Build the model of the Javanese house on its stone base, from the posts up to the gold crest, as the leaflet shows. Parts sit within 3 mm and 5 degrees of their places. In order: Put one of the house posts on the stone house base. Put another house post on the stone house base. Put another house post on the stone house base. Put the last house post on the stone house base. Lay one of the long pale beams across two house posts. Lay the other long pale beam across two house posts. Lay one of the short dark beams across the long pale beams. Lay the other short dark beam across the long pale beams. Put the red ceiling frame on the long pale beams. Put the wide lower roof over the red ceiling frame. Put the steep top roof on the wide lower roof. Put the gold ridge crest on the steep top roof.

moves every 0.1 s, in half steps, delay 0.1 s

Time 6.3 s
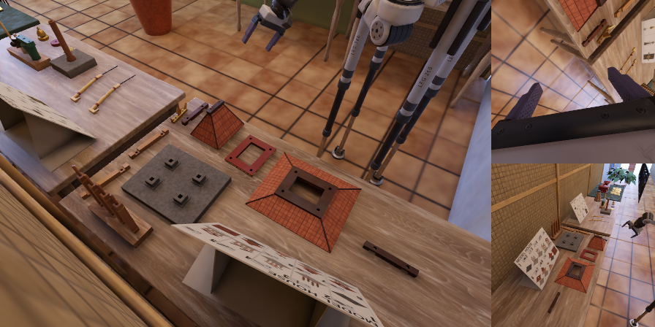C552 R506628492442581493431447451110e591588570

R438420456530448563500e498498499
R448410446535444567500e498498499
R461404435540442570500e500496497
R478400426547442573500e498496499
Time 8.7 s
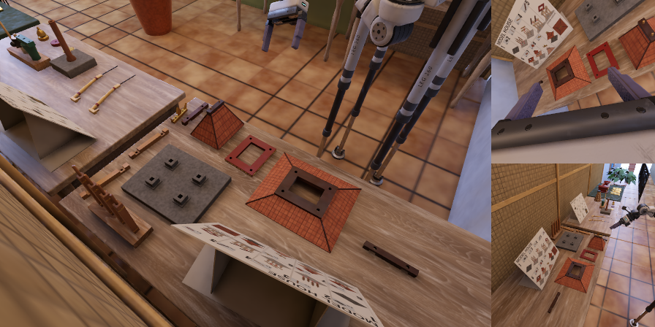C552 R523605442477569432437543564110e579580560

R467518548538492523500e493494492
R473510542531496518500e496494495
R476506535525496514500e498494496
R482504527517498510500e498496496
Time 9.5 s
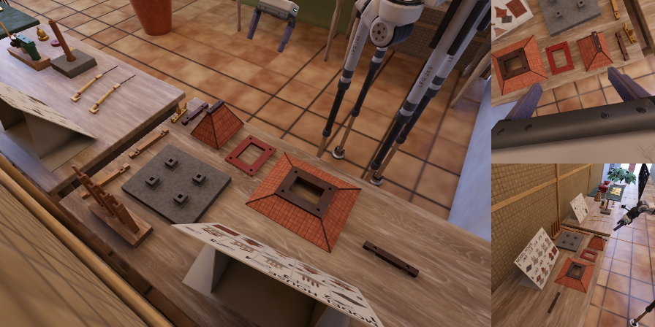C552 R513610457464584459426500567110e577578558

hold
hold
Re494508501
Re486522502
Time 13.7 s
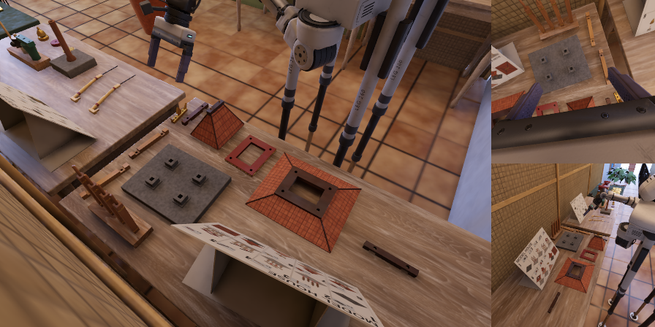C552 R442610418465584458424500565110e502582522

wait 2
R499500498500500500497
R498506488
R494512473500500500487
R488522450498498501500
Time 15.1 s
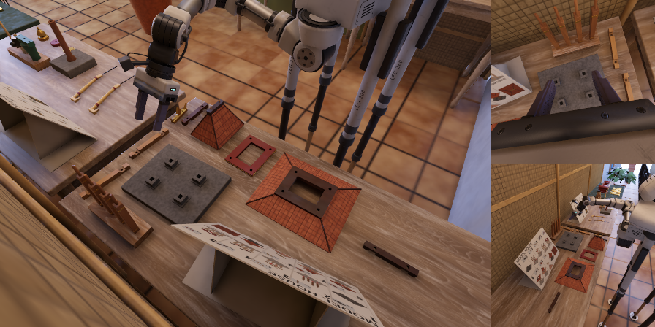C552 R433627381465582455421500561061e477586494

R477544401497498502489
R477546401497498502500
R476546404497496504493
R474548413
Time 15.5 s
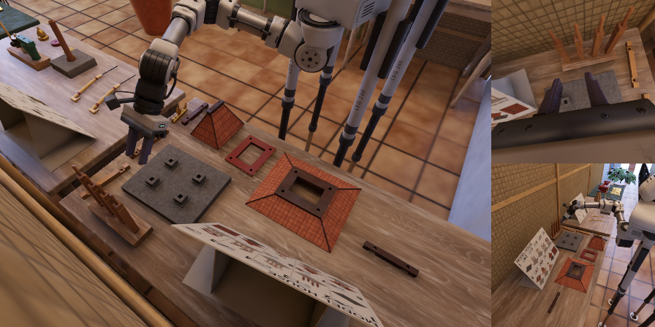C552 R428636360465581453420500560038e468591475

R475548427
R480540452
R486528476
R492514491
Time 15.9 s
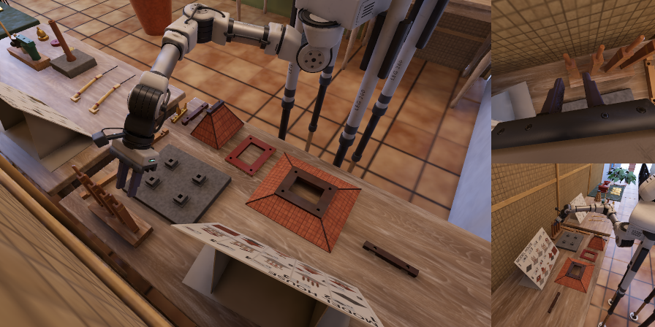C552 R422646344465581453419499559031e464597460

R498504497498498501500
hold
hold
hold
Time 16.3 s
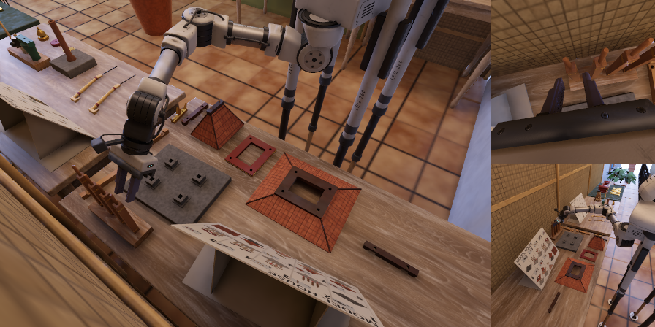C552 R421648343465580452419499558031e463598459

hold
R497508495
R490516487
R486530478
R483540473
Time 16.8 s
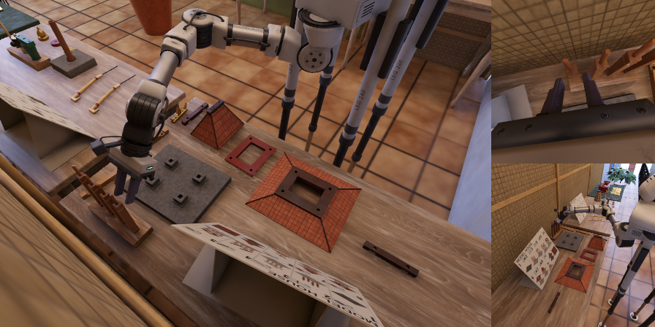C552 R421649342465580452419499558031e463599457

R483542473
R486534478
R488526484
R490520487
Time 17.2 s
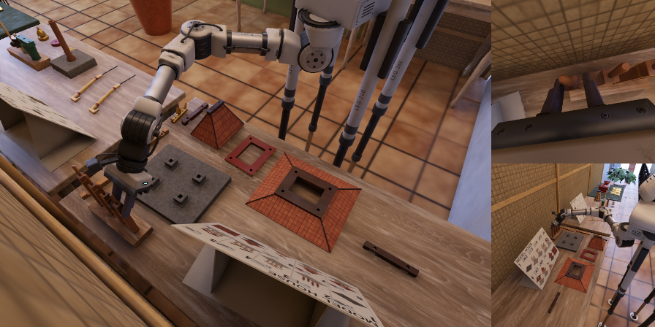C552 R417657336465580452419499558031e463605451

R494512494
hold
hold
R500500500500502500469
hold
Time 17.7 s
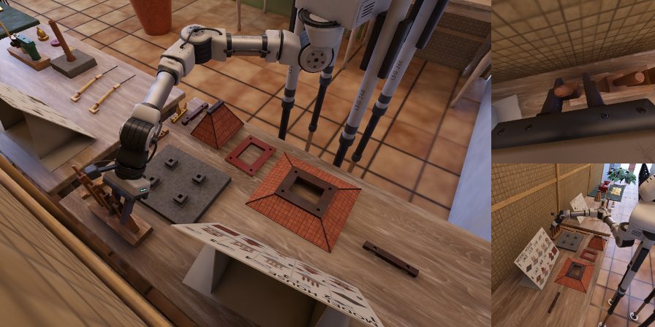C552 R416660334465580452419499558031e462606449

R500500500500500500500
hold
hold
hold
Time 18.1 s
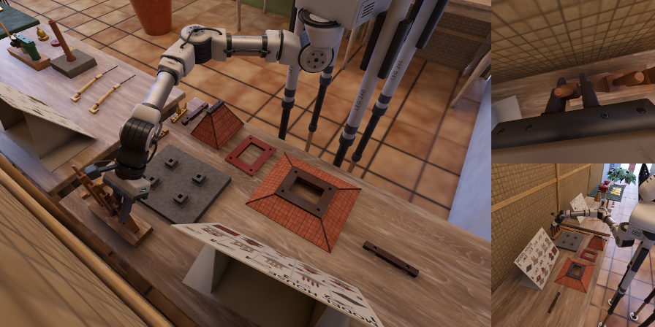C552 R416660334465580452419499559018e462606449

hold
hold
R500486500
R501472502
R512456509
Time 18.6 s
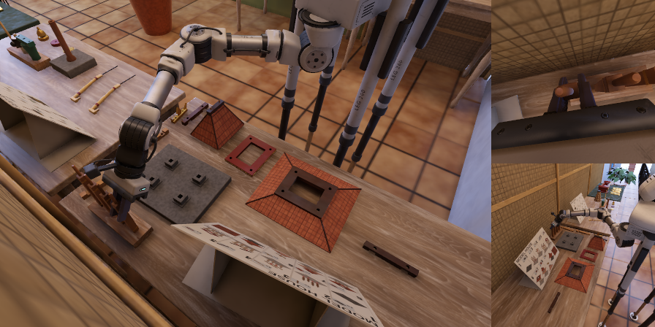C552 R416659334465580452419499559017e463606449

R525448520
R549452542500498500500
R571466561500496500500
R581476571500496500500
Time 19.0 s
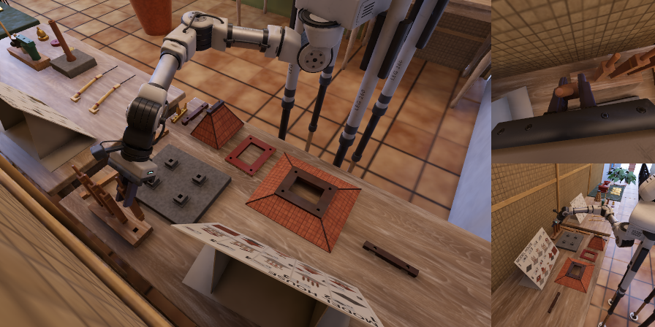C552 R424649341465580451418499558017e463600455

R583482570501496497500
R578490566501496497500
R569498558
R546510536502498499500
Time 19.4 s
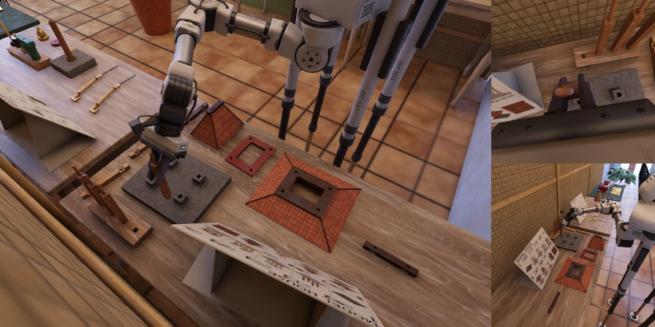C552 R441645356466580450417499556017e466594473

R522516515
R507516505
R502510503
hold
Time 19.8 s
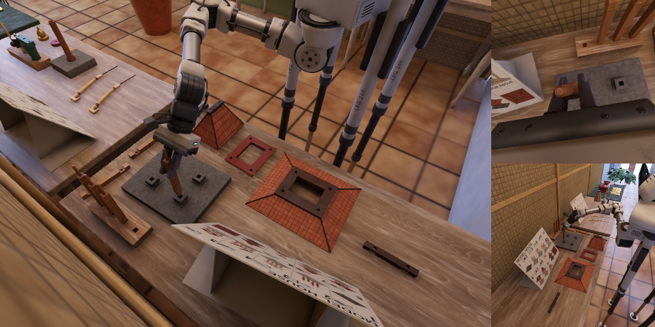C552 R446648359466580451417499555017e468594478

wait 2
R502502499
R502504499
R500506500
R500508500
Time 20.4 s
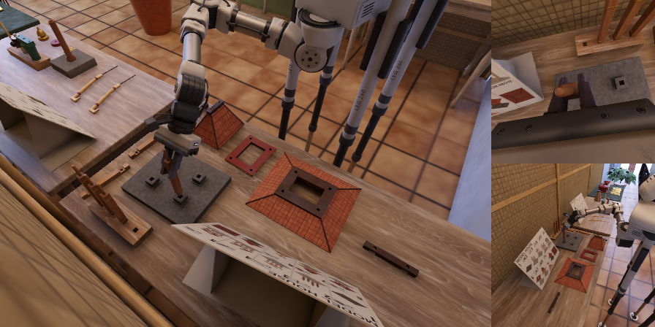C552 R446649359466580451417499555017e468594478

R500508500
R502508499
R500510500
R500510500
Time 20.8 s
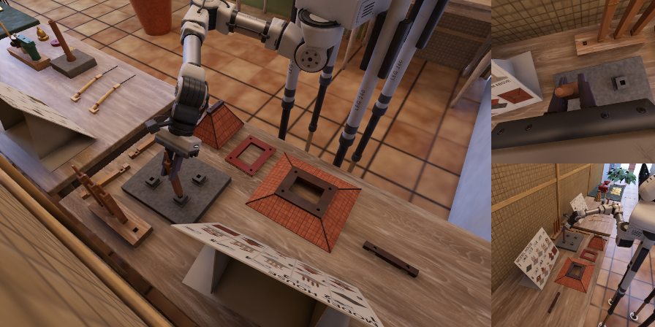C552 R446651359466580451417499555017e467595478

R500510500
R500510500
R500510500
R500510500
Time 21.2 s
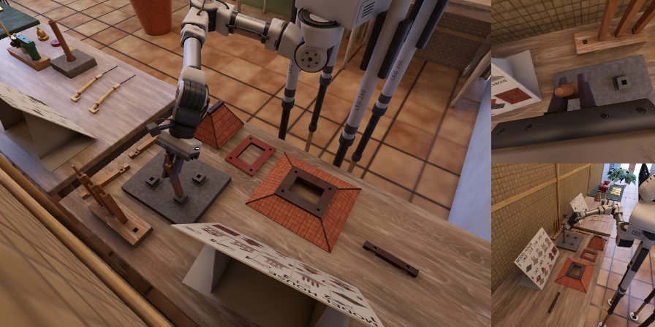C552 R446653359466580451417499555017e467596478

R500510500
R500508500
R500506500
hold
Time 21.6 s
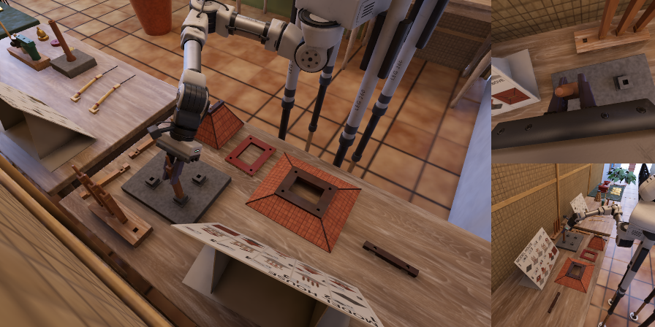C552 R446655359466580451417499555017e467597477

hold
R500502500499500498521
hold
hold
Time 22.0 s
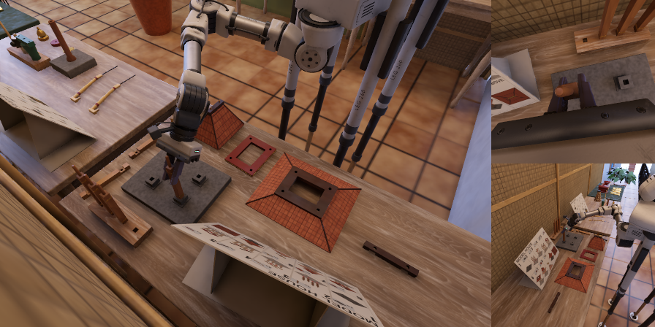C552 R446655359467580451417499555017e467598478

hold
hold
hold
hold
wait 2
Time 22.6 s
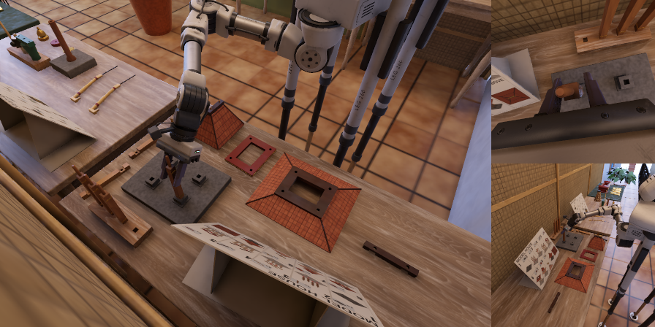C552 R446656359467580451417500555038e467598478

hold
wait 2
R504490507
R508478514
R516460525
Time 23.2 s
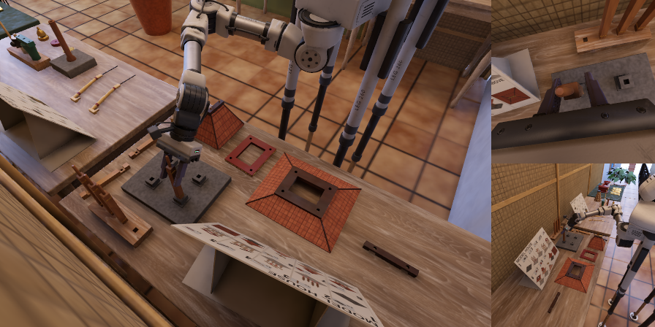C552 R446655360467580451417500555038e467598478

R521442534
R522424536e526450538
R517414530
R489418509
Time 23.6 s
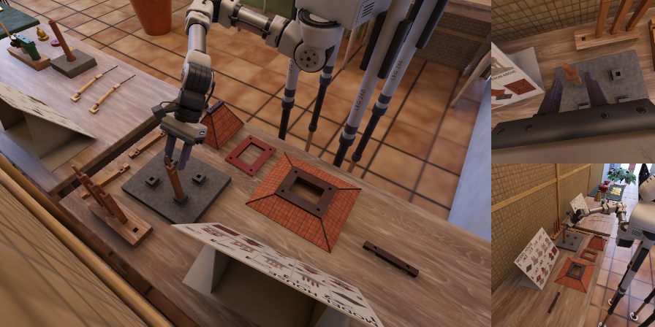C552 R450643366467580450417500555038e471590485

R457432485500500500497
R428460469
R412488462498502501500
R408512462
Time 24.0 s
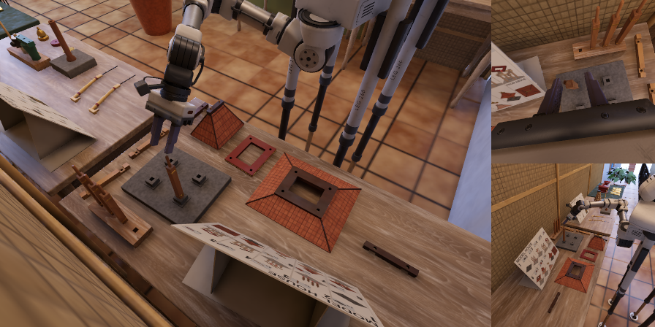C552 R445629366467580451417500555038e472585483

R411528463497504504496
R416546465
R424560467498502501500
R439564468498502501500
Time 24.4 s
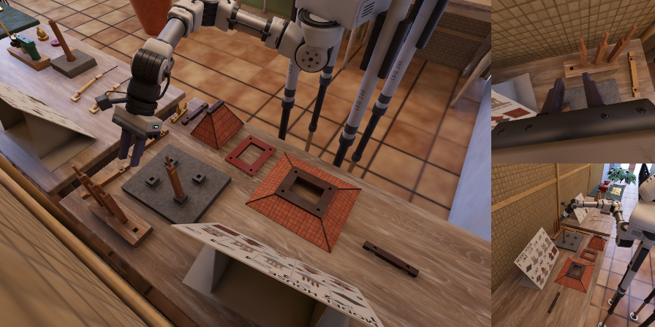C552 R423633357465580450418500557031e467591473

R453560469
R470544475
R484528484
R493512492
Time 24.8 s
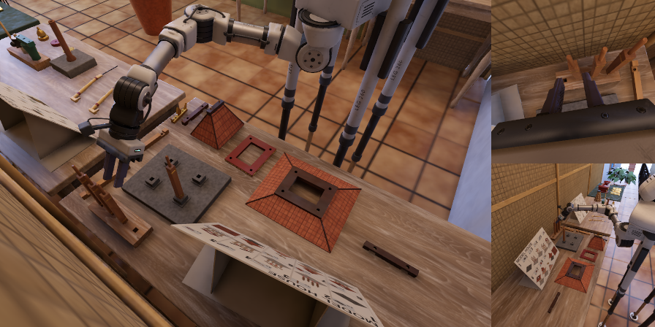C552 R413645351465580450418500557031e464599465

hold
hold
R495510496
R490522490
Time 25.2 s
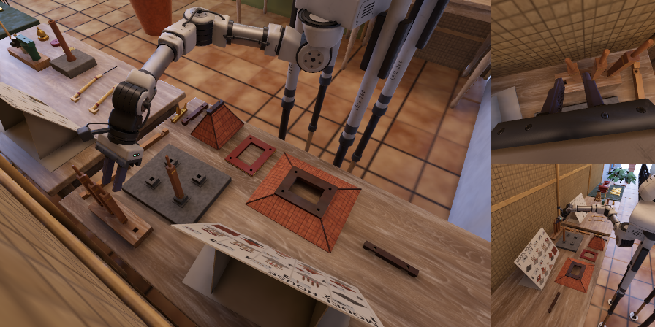C552 R412647350465579450418500557031e464600464

R484536479
R481544474
R481542474500502500500
R484534479
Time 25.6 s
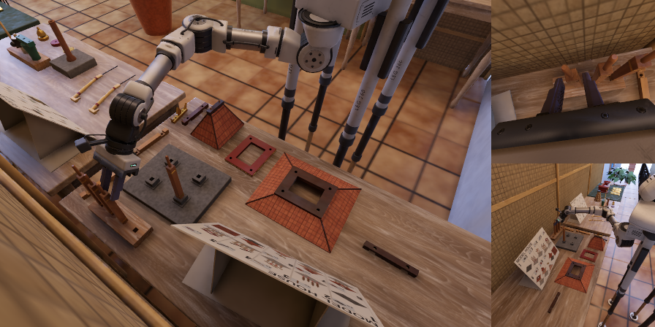C552 R408654346465579450418500557031e463605459

R488528484501500502500
R490520487
R493510492
R499504498
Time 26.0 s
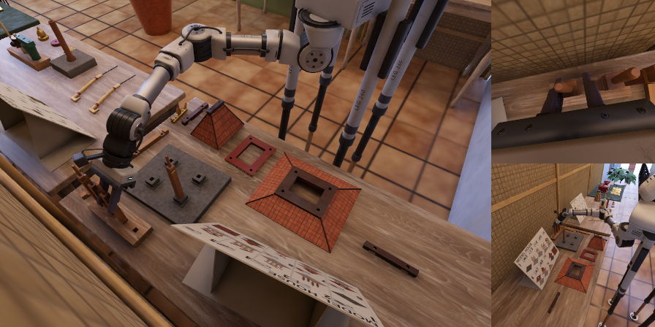C552 R405660342464579451418499558031e462608454

hold
R500500500500500500469
R500500500
hold
hold
